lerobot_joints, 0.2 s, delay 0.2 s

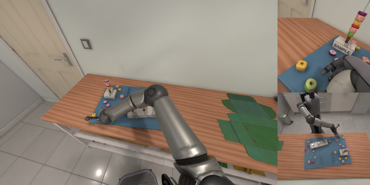R joints 101 0 52 92 42 45 -34, 518 170 50, 9 49 -87, 98 -19 -1, 22, tips 13 15 104, 13 63 105, 5 37 62, -8 34 56. Torso joints 820. Base. Camera 130 -19 634, 68 -16 -72, -23 -97 0
{"j1.pos": 101.3, "j2.pos": 0.5, "j3.pos": 52.2, "j4.pos": 91.7, "j5.pos": 41.8, "j6.pos": 45.3, "j7.pos": -33.5, "grip.pos": 28, "thumb_x.pos": 12.8, "thumb_y.pos": 15.2, "thumb_z.pos": 104.4, "index_x.pos": 13.0, "index_y.pos": 63.5, "index_z.pos": 105.1, "middle_x.pos": 5.3, "middle_y.pos": 36.7, "middle_z.pos": 62.3, "ring_x.pos": -8.3, "ring_y.pos": 33.8, "ring_z.pos": 55.8, "t1.pos": 819.9, "forward.pos": 0.0, "left.pos": 0.0, "turn_left.pos": 0.0}

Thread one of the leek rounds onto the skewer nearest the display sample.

{"j1.pos": 97.6, "j2.pos": -1.9, "j3.pos": 51.3, "j4.pos": 87.7, "j5.pos": 38.6, "j6.pos": 44.6, "j7.pos": -32.1, "grip.pos": 20, "thumb_x.pos": 12.7, "thumb_y.pos": 20.2, "thumb_z.pos": 104.4, "index_x.pos": 13.0, "index_y.pos": 59.5, "index_z.pos": 105.1, "middle_x.pos": 5.3, "middle_y.pos": 36.8, "middle_z.pos": 62.2, "ring_x.pos": -8.3, "ring_y.pos": 33.9, "ring_z.pos": 55.8, "t1.pos": 819.9, "forward.pos": 0.0, "left.pos": 0.0, "turn_left.pos": 0.0}
